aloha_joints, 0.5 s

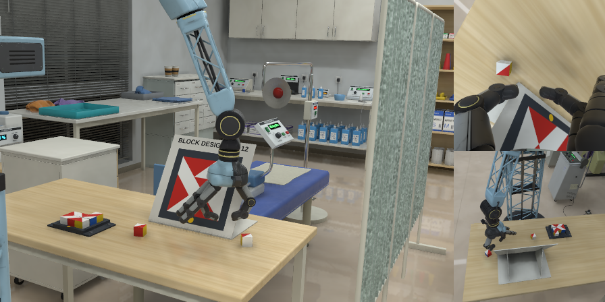R joints 30 74 -17 91 -133 -24 -17, 544 -439 74, -1 3 -100, -46 89 3, 37, tips 0 -31 158, 30 125 157, 0 29 160, -30 125 157. Torso joints 771. Camera -815 -767 559, 95 23 -20, 24 -97 3
[0.515, 1.295, -0.298, 1.591, -2.319, -0.417, -0.291, 0.24, 0.000, -0.031, 0.158, 0.030, 0.125, 0.157, 0.000, 0.029, 0.160, -0.030, 0.125, 0.157, 0.771]

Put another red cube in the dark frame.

[0.532, 1.360, -0.388, 1.447, -2.295, -0.526, -0.184, 0.24, 0.000, -0.031, 0.158, 0.030, 0.125, 0.157, 0.000, 0.028, 0.160, -0.030, 0.124, 0.157, 0.771]
